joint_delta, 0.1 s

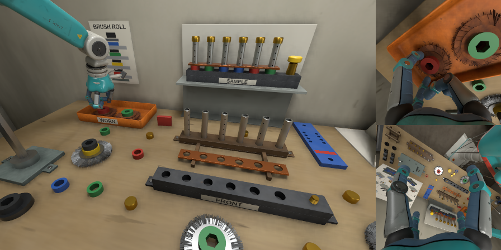R joints 131 73 -83 92 132 -114 -36, 355 -270 558, 0 0 -100, 0 100 0, 126, tips 0 -73 123, 72 0 123, 0 72 123, -72 0 123. L joints 75 66 -113 62 -76 51 -49, 505 578 49, 5 21 -98, 53 -84 -15, 0, tips 0 -23 85, 46 0 127, 0 -33 126, -19 0 91. Torso joints 543. Base. Head 28 31. Camera 156 42 309, 75 40 -52, 47 -88 0

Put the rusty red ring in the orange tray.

R500499500499500500500500 L543545510553498541452514t500499500i498500498m500484500r500500500 B500500500 E499500
